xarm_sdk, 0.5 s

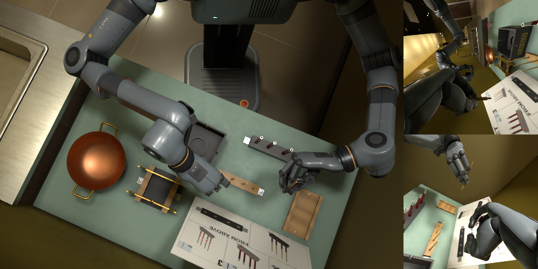R 568 -88 287, 9 12 -99, 64 75 15, 4, tips 17 32 108, 25 60 109, 6 44 75, -13 40 67. L 593 105 328, 75 -48 -45, 48 87 -13, 0, tips 16 -36 123, 24 -53 125, 6 -53 124, -14 -42 56. Base. Camera 594 -114 1159, -16 0 -99, 0 100 0
right.set_servo_cartesian([568.3, -88.2, 286.9, 171.7, -0.5, 139.8])
right.set_gripper_position(32)
right.move_thumb(17.4, 32.1, 107.6)
right.move_index(25.2, 60.4, 108.8)
right.move_middle(5.6, 44.0, 74.8)
right.move_ring(-13.1, 40.5, 66.7)
left.set_servo_cartesian([592.9, 105.4, 328.1, -164.0, 62.1, 165.2])
left.set_gripper_position(3)
left.move_thumb(16.3, -36.5, 123.3)
left.move_index(24.0, -53.5, 125.0)
left.move_middle(5.6, -53.2, 124.1)
left.move_ring(-13.5, -42.4, 56.3)
base.move(0.0, 0.0, 0.0)

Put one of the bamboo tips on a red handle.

right.set_servo_cartesian([568.3, -87.9, 287.2, 171.7, -0.4, 139.8])
right.set_gripper_position(30)
right.move_thumb(17.0, 31.8, 107.1)
right.move_index(24.9, 60.2, 108.7)
right.move_middle(5.6, 44.0, 74.9)
right.move_ring(-13.2, 40.2, 66.4)
left.set_servo_cartesian([545.9, 191.0, 276.8, -161.4, 54.4, 182.7])
left.set_gripper_position(0)
left.move_thumb(20.4, -50.7, 118.1)
left.move_index(23.1, -40.6, 120.0)
left.move_middle(5.6, -50.8, 123.0)
left.move_ring(-13.5, -43.4, 56.3)
base.move(0.2, 0.0, 0.0)
